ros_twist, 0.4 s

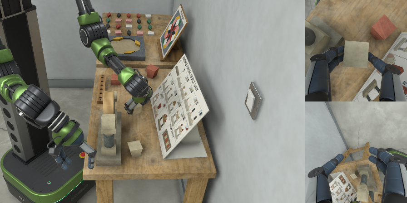R 692 -351 1016, 22 3 -97, -90 -39 -22, 61, tips 0 -39 145, 12 38 146, -12 38 146. L 528 149 833, -38 10 -92, 29 96 -1, 45, tips 0 31 145, 12 -31 147, -12 -31 147. Base. Camera 1202 -766 1772, -42 66 -62, 81 58 7

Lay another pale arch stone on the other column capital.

right_twist: {linear: {x: 0.000, y: 0.000, z: 0.000}, angular: {x: 0.00, y: 0.00, z: 0.00}}
right_gripper: {position: 0.061}
right_thumb: {thumb_x: 0.000, thumb_y: 0.000, thumb_z: 0.000}
right_index: {index_x: 0.000, index_y: 0.000, index_z: 0.000}
right_middle: {middle_x: 0.000, middle_y: 0.000, middle_z: 0.000}
left_twist: {linear: {x: -0.007, y: -0.011, z: 0.115}, angular: {x: -0.37, y: -0.67, z: 0.06}}
left_gripper: {position: 0.030}
left_thumb: {thumb_x: 0.000, thumb_y: 0.000, thumb_z: 0.000}
left_index: {index_x: 0.000, index_y: 0.000, index_z: 0.000}
left_middle: {middle_x: 0.000, middle_y: 0.000, middle_z: 0.000}
cmd_vel: {linear: {x: 0.000, y: 0.000}, angular: {z: 0.000}}
